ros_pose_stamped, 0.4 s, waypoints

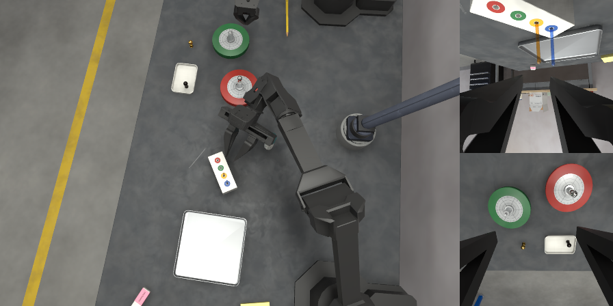R 342 -200 271, 7 -3 -100, 3 100 -3, 66. L 354 120 121, 39 77 -51, -87 49 8, 22. Camera 332 295 884, 3 -23 -97, -100 -8 -2
right_pose: {position: {x: 0.3421, y: -0.1996, z: 0.2709}, orientation: {x: 0.014, y: 0.999, z: -0.016, w: 0.033}}
right_gripper: {position: 0.0660}
left_pose: {position: {x: 0.3539, y: 0.1196, z: 0.1209}, orientation: {x: -0.421, y: 0.760, z: 0.277, w: 0.410}}
left_gripper: {position: 0.0224}

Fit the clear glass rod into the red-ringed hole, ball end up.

right_pose: {position: {x: 0.3421, y: -0.1996, z: 0.2709}, orientation: {x: 0.014, y: 0.999, z: -0.016, w: 0.034}}
left_pose: {position: {x: 0.3631, y: 0.1093, z: 0.1354}, orientation: {x: -0.221, y: 0.855, z: 0.345, w: 0.317}}
left_gripper: {position: 0.0253}
